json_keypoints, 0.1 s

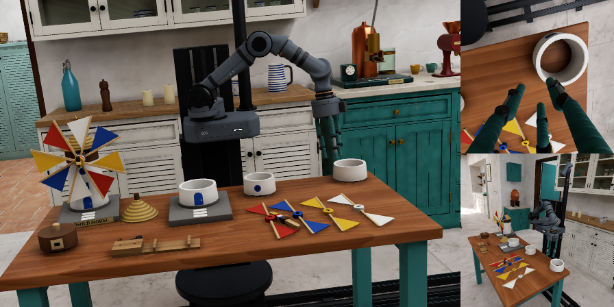R 348 424 109, 14 7 -99, -50 87 -1, 48. Base. Camera 2079 -61 583, -97 6 -24, 9 99 -9
{"arm": {"points": [331.1, 415.2, 227.7, 365.2, 394.4, 109.6, 331.7, 453.1, 109.0]}, "base": [0.0, 0.0, 0.000]}

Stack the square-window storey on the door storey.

{"arm": {"points": [329.7, 429.3, 219.6, 364.2, 409.8, 101.4, 330.7, 468.5, 101.3]}, "base": [0.0, 0.2, 0.000]}
